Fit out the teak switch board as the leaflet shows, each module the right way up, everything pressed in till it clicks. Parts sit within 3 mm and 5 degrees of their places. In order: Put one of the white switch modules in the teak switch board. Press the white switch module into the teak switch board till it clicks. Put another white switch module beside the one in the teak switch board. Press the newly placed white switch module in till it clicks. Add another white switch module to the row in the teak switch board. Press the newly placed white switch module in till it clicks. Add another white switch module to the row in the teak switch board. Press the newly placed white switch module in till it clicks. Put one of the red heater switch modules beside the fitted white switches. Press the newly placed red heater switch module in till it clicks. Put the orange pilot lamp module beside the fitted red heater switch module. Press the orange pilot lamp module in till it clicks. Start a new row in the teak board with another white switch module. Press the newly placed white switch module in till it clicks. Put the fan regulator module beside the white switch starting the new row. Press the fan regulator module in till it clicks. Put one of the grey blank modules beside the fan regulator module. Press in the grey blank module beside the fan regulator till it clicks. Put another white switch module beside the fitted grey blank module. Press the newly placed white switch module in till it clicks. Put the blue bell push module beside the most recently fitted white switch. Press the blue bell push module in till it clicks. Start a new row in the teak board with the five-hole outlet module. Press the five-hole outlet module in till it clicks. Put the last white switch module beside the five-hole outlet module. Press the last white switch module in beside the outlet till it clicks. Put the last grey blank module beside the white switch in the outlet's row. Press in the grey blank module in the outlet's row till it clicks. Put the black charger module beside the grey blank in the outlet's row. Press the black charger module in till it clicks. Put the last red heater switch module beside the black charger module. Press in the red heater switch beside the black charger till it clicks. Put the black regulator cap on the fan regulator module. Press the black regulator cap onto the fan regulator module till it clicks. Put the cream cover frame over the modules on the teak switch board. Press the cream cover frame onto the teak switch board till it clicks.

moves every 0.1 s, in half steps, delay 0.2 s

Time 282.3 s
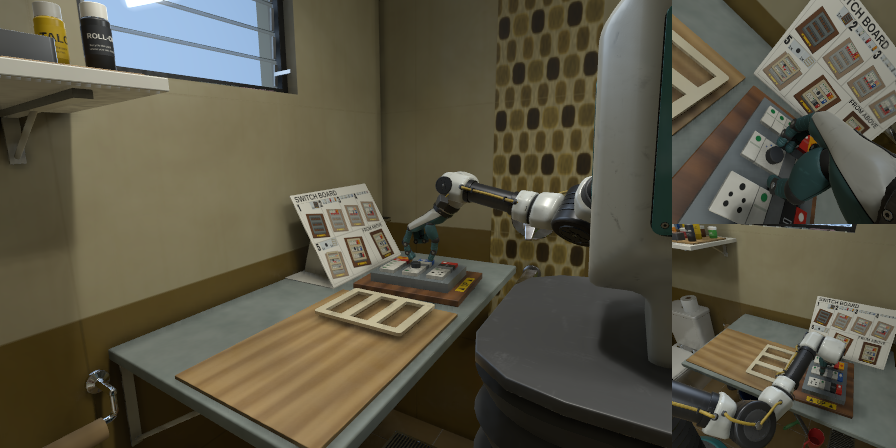C510 R559575519500600501416500554040t515519624i524574625m506574625r490540565l479539559e621535439

R499514496
R499516497
R501516496
R503522497m501501501
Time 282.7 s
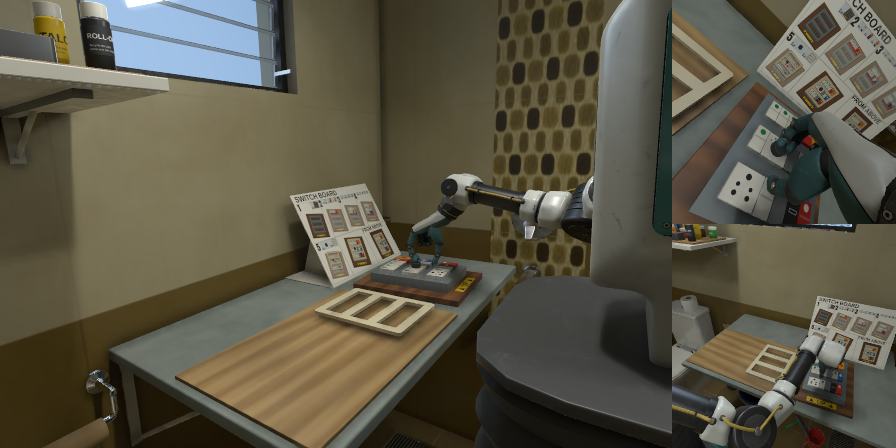C510 R560576518500600500416500555039t515519624i524574625m506574625r490540566l479539560e623534438

R503526497
R503530497i500502501m501502502
R503530497
hold
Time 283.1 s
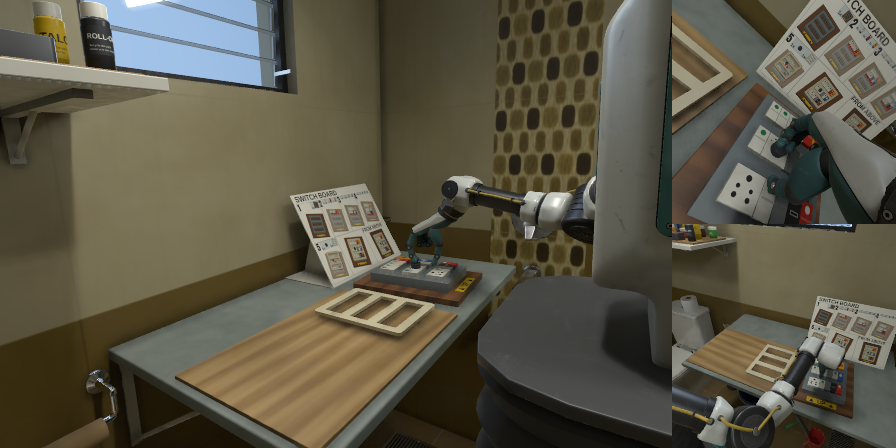C510 R560577518498600502416497554038t515519624i524573624m506573624r490540566l479539560e623535438

R504530495m500504502
Ri499504502
Rm501505503
R504526495t500494500i499511501m501512502
